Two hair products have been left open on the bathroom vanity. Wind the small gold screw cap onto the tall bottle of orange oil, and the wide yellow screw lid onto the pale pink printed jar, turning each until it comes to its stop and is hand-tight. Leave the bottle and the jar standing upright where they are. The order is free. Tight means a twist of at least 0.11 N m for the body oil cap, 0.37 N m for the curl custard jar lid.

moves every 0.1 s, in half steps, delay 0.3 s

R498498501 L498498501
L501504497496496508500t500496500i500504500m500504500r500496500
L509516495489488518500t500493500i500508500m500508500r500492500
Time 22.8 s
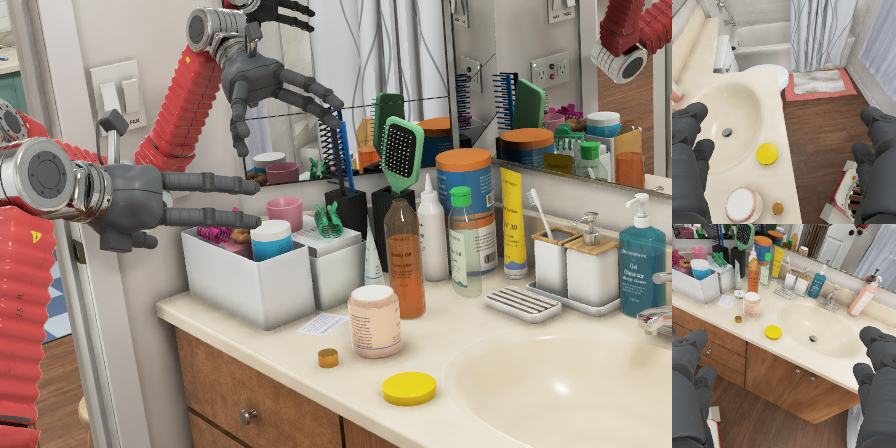C519 R451593533553544572585476452126t518426647i518574647m482574647r482426647e401634448 L472593629545550426413507452126t518574647i518426647m482426647r482574647e401631689

L516530491480478531500t500490500i500510500m500510500r500490500
L521544487474470544500t500492500i500505500m500505500r500495500
L528556483469464554500t500491502i500515503m500515503r500485503
L531564480463458562500t500504500i500501500m500501500r500499500
L531566480461456564500t500502499i500502499m500502499r500498499e492534475
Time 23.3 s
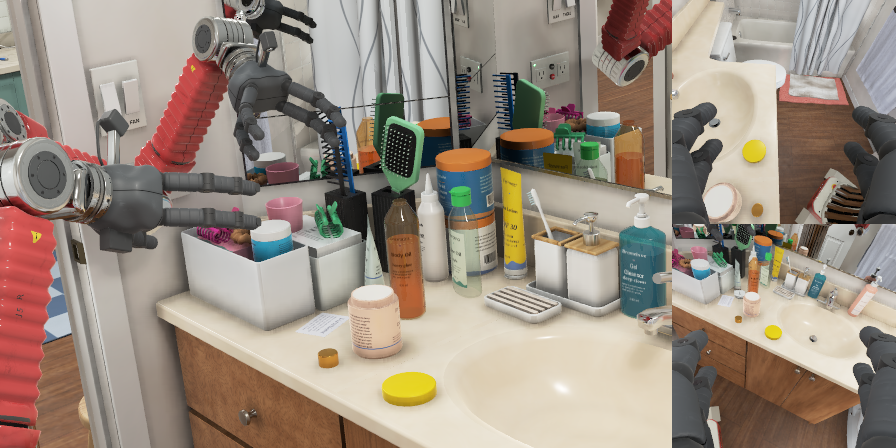C519 R451593533553544572585476452126t518426647i518574647m482574647r482426647e401634448 L474597628545550426417492445118t518567647i518434647m482434647r482566647e400632688

L533568479460454567500t500500499i500498498m500498498r500502498
L533568479463454568500t500496499
L533568479467454569500t500484501i500521501m500521501r500479501
L531564480476452570500t500499500i500499500m500499500r500501500e515512481
L529560480487452573500i500497500m500497500r500503500e533496484
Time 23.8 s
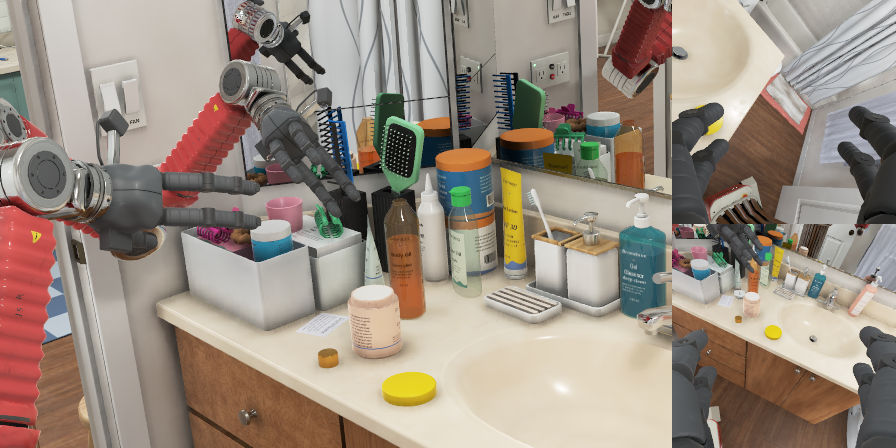C519 R451593533553544572585476452126t518426647i518574647m482574647r482426647e401634448 L484617622545550426471430435107t518563647i518440647m482440647r482560647e398640683

L529558480498448574500e548484485
L528556483505446570500i500495499m500495499r500505499e555482481
L526556482508444567500e558486470
L526558482510438566500
L526560482513434561500
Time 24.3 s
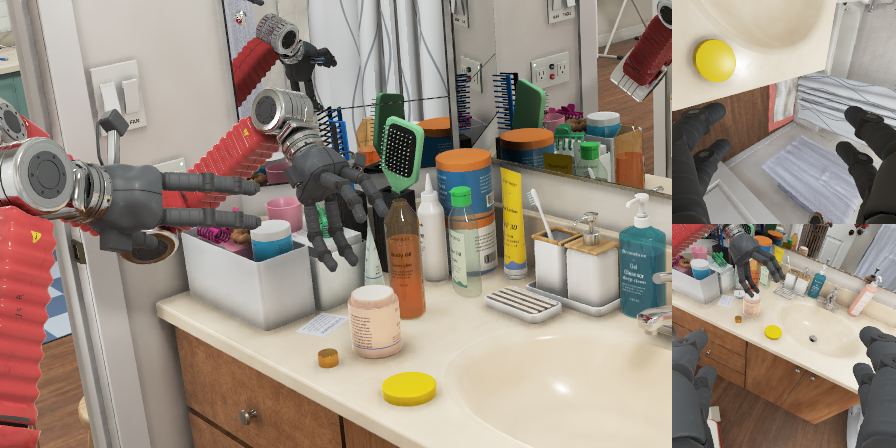C519 R451593533553544572585476452126t518426647i518574647m482574647r482426647e401634448 L492635617538568437548427451104t518561647i518441647m482441647r482559647e405641678

L526560482517430555500
L522558483520430550500e552480459
L520562483522426545500e553468467
L519562486525424540500e549464470
L519562486525422534500e549466462
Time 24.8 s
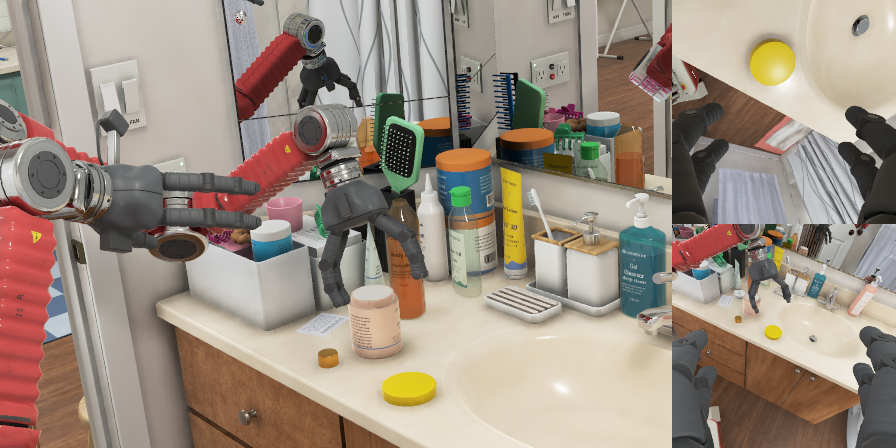C519 R451593533553544572585476452126t518426647i518574647m482574647r482426647e401634448 L499650614523589461594469485105t518561647i518439647m482439647r482561647e420638667

L517558488525426526500e541476456
L513550490520436517500e528490456
L510542493514448510500e520492469
L509530495506462505500e512496484
L505516496503476501500
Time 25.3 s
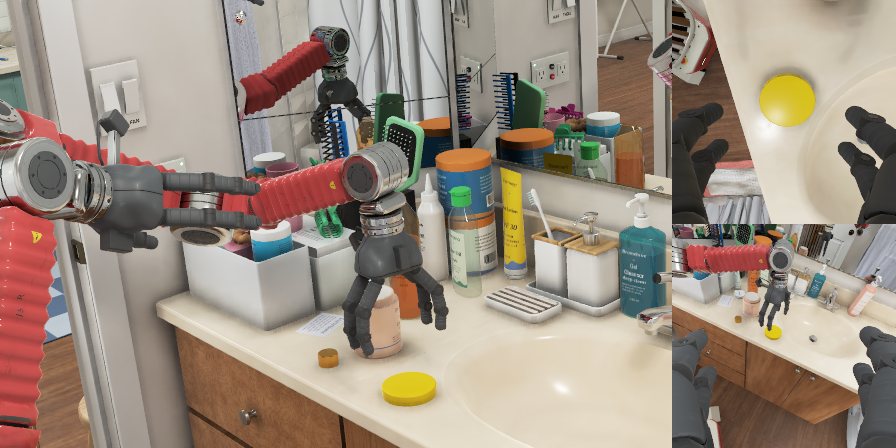C519 R451593533553544572585476452126t518426647i518574647m482574647r482426647e401634448 L504669610503600495584500554105t518561647i518439647m482439647r482561647e433629657

L499506498
hold
hold
hold
hold
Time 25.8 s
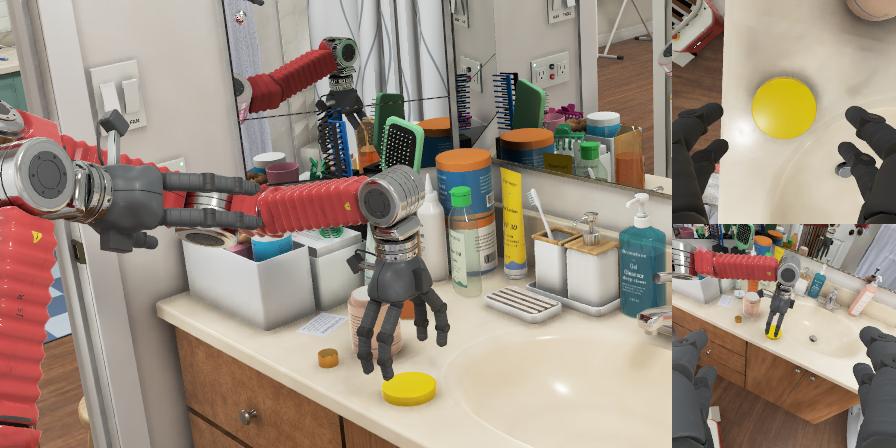C519 R451593533553544572585476452126t518426647i518574647m482574647r482426647e401634448 L506676609500600500568500573105t518561647i518439647m482439647r482561647e436629652

hold
L498494501
hold
L498494501
hold
